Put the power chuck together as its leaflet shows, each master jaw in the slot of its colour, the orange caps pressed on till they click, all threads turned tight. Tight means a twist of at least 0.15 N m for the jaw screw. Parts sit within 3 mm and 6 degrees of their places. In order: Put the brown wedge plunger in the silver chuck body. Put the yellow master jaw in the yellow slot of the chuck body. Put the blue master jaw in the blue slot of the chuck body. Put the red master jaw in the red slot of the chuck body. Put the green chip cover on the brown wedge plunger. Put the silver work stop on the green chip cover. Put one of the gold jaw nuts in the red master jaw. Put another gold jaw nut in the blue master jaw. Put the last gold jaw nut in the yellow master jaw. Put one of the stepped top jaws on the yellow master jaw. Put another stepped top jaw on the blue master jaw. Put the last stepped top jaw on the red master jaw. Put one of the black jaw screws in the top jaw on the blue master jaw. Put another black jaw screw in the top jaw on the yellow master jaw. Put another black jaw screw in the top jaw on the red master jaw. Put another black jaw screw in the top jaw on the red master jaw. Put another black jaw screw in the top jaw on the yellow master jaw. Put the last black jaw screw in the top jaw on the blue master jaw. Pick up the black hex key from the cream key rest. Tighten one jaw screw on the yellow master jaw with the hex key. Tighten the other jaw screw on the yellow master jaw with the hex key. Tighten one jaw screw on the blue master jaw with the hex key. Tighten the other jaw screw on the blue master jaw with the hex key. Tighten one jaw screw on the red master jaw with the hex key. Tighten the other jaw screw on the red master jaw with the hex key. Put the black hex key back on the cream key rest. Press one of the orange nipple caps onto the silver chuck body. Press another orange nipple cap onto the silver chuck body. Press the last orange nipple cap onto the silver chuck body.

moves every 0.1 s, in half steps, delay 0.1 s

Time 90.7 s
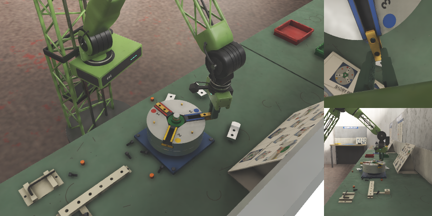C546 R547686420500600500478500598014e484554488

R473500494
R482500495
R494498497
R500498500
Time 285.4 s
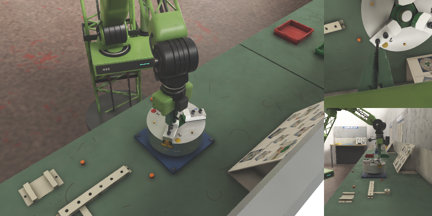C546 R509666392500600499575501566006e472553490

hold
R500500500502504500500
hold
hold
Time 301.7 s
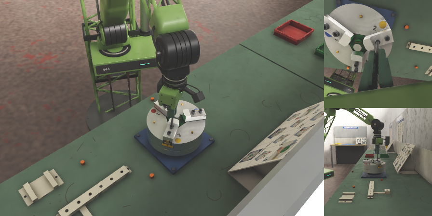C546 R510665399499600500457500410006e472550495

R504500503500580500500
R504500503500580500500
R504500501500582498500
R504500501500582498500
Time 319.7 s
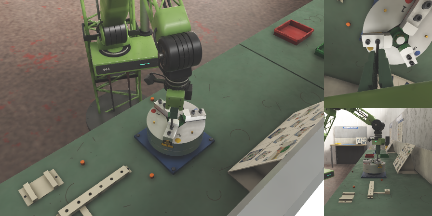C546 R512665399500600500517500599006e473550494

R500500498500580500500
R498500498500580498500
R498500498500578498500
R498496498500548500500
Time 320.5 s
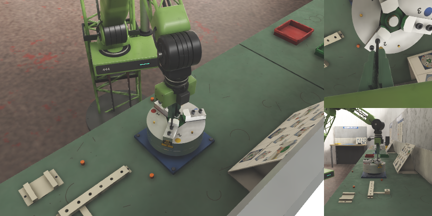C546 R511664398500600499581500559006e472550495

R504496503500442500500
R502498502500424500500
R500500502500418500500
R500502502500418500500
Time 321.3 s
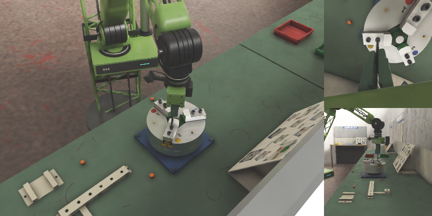C546 R512663399500600500498500600006e472550495

R500500502500418500500
R499500504500420500500
R500500502500420500500
R498500502500418500500
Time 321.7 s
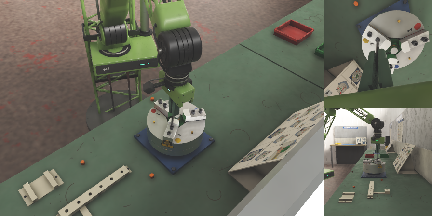C546 R512663399500600500441500581006e472549496

R498498502500418500500
R498500502500418500500
R498500502500418500500
R498500502500420500500
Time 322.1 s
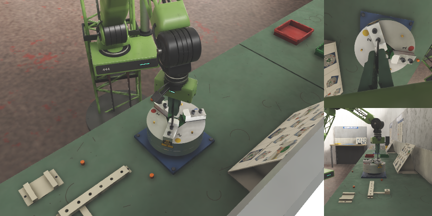C546 R511663400500600500405500532006e472549496

R498500500500420500500
R498500500500418500500
R498498500500418500500
R498500500500420500500
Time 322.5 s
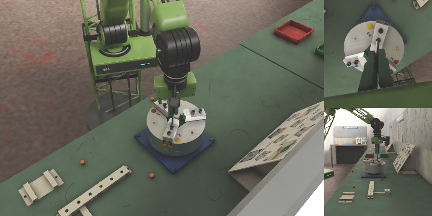C546 R511663400500600500404500473006e472549496

R496500497500420500500
R496500497500418500500
R498500498500418502500
R500500498500418502500
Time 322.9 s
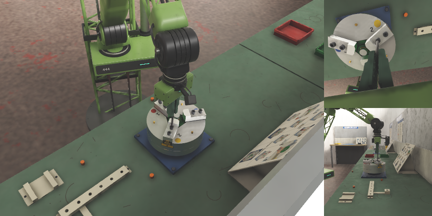C546 R510663399500600500436501423006e471549496

R500500498500418500500
R498500498500420500500
R498500498500420500500
R500500498500418500500
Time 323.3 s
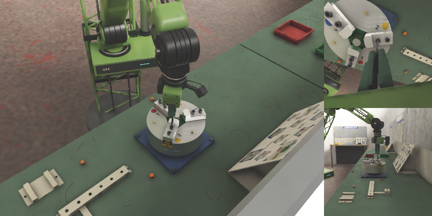C546 R510663399500600500492500400006e471549496

R500500498500418500500
R500500498500418500500
R500500498500420500500
R502500498500420500500
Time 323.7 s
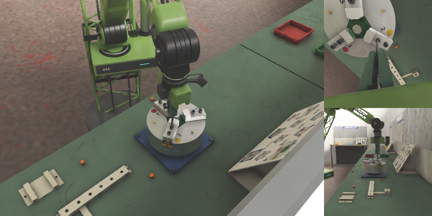C546 R510663399500600500551500414006e472550495

R502500498500418500500
R502502498500430500500
R500508500500462500500
R500512500
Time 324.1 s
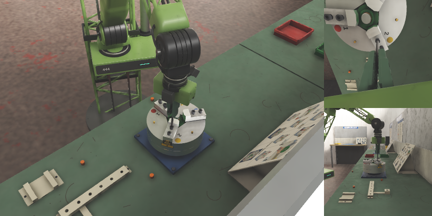C546 R511663398500600500589500455006e472550495

R500512500
R500510500
hold
hold
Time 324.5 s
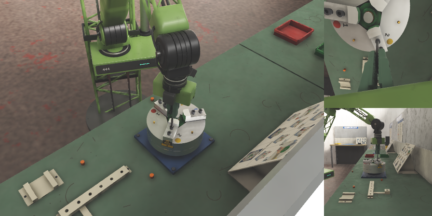C546 R511664398500600500591500459006e472550495

R500506500
R500504498
R500502498
R499502496
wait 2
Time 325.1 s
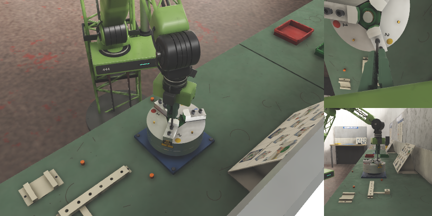C546 R510664398500600500591500459006e472550494

R500504498
R500508500
hold
R500502500
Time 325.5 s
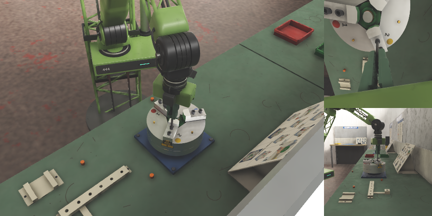C546 R510665398500600500591500459006e472551494

hold
hold
R500500500500534500500
R498500502500566500500
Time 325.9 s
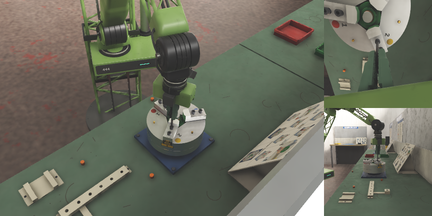C546 R510665398500600500590500457006e472551494

R498500502500580500500
R500500502500580500500
R500500502500580500500
R499500504500582500500
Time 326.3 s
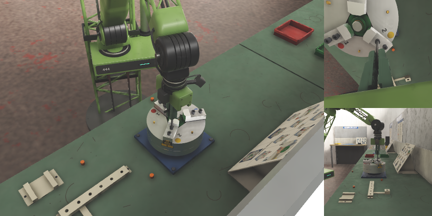C546 R510665398499600500551500414006e472550494

R499500504500582500500
R501500504500580500500
R502500502500580498500
R502500502500582498500
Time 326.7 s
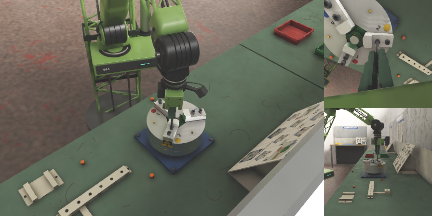C546 R510666399499600500493499400006e472550495

R502500502500582498500
R504500503500582500500
R504500503500580500500
R504500503500580498500
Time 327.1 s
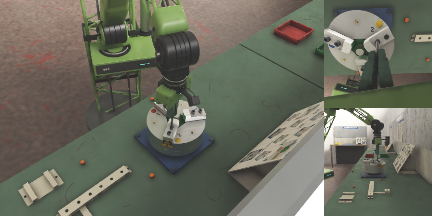C546 R510666399499600500437499422006e472550495

R504500503500582498500
R504500501500582498500
R504500501500580498500
R504500501500580498500
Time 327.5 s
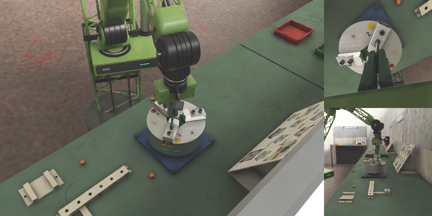C546 R511666400499600500404499472006e472550495

R504500501500582500500
R504500501500582500500
R504500501500580498500
R504500499500580498500
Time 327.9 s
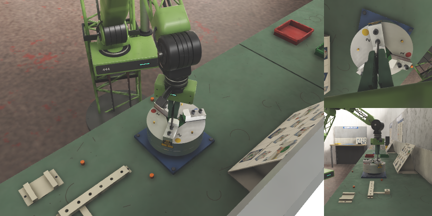C546 R511666400499600500405499532006e472550495

R502500498500582498500
R502500498500582498500
R502500498500580498500
R502500498500580500500
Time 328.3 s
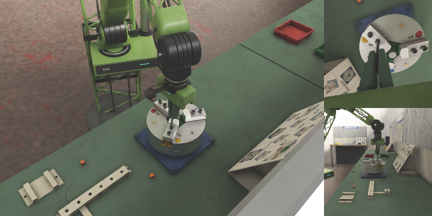C546 R512666399500600500440500580006e472550495

R502500498500574500500
R502500498500562500500
R502500498500556498500
R500500498500554498500
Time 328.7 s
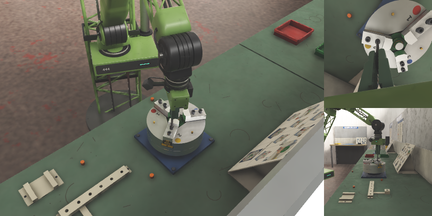C546 R512666399499600500487500599006e473550494

R500500498500552500500
R500500498500552500500
R500500500498554500500
R500500500500554500500
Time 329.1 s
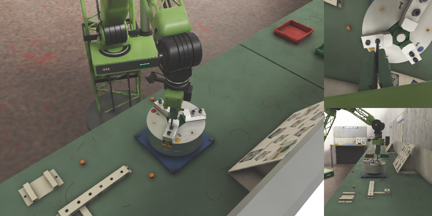C546 R512666398500600500525500597006e473551494

R500500500500540500500
R500500500502520500500
hold
hold
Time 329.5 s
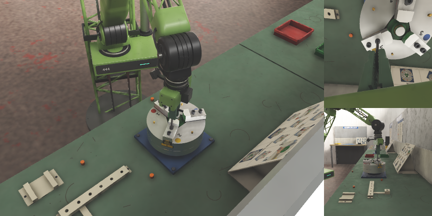C546 R512666398500600500546500589006e473550494

R500500500500500500500
R500500502500490500500
R500498502502482500500
R500490500502486500500
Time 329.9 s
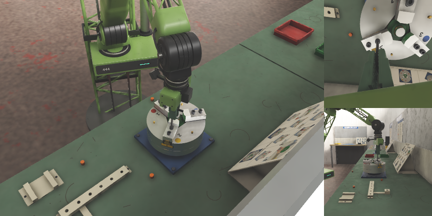C546 R512666398500600500542500591006e473550494

R500482500500492500500
R502478500498482500500
R502482502500464500500
R504484503500442500500
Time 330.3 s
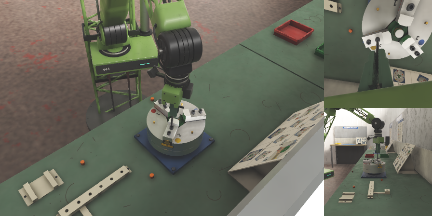C546 R512662399500600500529500596006e472550495

R503482505500426500500
R507486507500418500500
R511496510500416500500
R510498512500416500500
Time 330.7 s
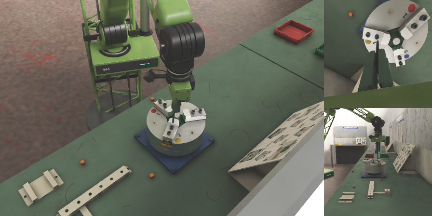C546 R513659400500600500475500597006e472549497

R511498510500416500500
R511498510500416500500
R513500510500416500500
R512498512502416500500
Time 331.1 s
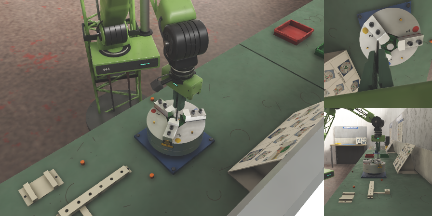C546 R515659402500600500423500564006e473548498

R510500512502416500500
R511500510500416500500
R511498510500416500500
R513498510500416500500
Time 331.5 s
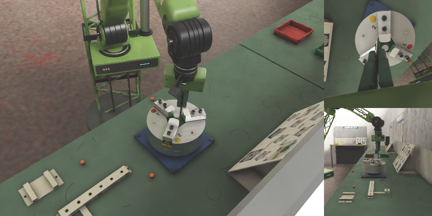C546 R518659404500600500400500506006e474548500

R510500512500416500500
R510498512500414500500
R511498510500414500500
R513498510500416500500
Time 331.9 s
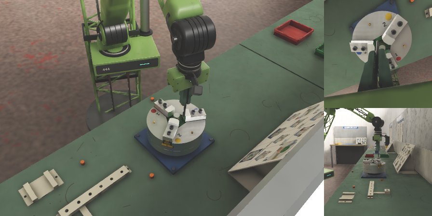C546 R520659407500600500416500446006e475547501

R512500512500416500500
R512500512500416500500
R510498512500416500500
R511498510500416500500
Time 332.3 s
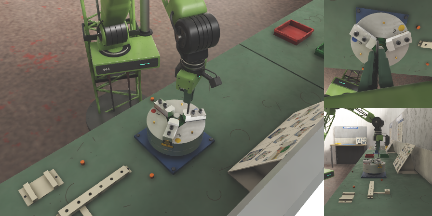C546 R523659409500600500464500407006e476547503

R511498510500416500500
R511498510500416500500
R510498512500416500500
R510498512500416500500
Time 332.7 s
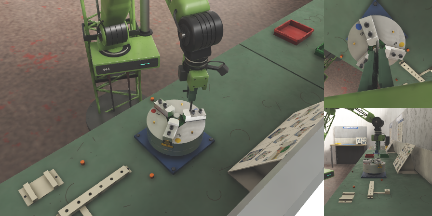C546 R525658411500600500525500403006e477546504

R510498512500414500500
R510498512500414500500
R511500510500416500500
R511500510500418500500
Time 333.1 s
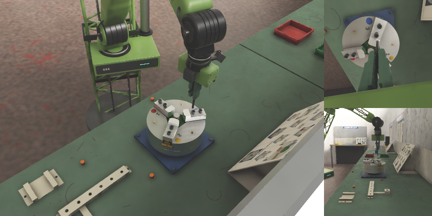C546 R528658414500600500578500437006e477546506

R509498507500432500500
R507498507500452500500
R504500503500474500500
R502500502500488500500
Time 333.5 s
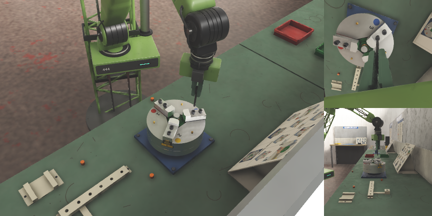C546 R529658415500600500597500477006e478545507

hold
hold
hold
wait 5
R500510498500476500500
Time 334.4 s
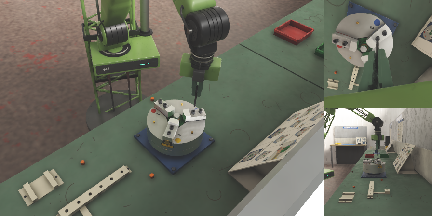C546 R529658415500600500598500480006e478545507

R501520496500452500500
R501526496500444500500
R500520498500448500500
R500514500500468500500
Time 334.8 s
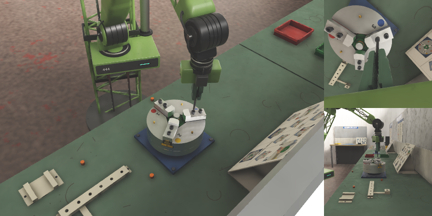C546 R529662415500600500599500512006e479546505

R500512500500488500500
R500512502
R500510500
R500506500
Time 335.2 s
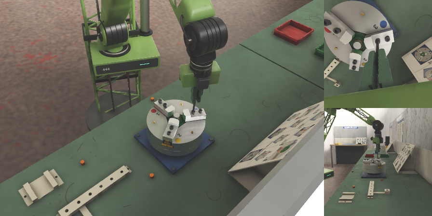C546 R529664415500600500598500522006e480547504

hold
hold
R500502500500534500500
R498500500500570500500
R498500500500584500500
